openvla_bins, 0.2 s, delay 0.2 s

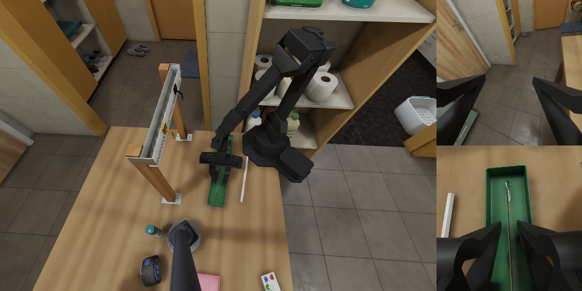R 4 133 671, -7 89 46, -99 -13 10, 22. L -671 292 295, -38 -45 81, 92 -5 40, 66. Camera 654, 0 -53 -85

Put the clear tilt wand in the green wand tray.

130 118 119 128 130 128 152 128 128 128 127 128 128 255
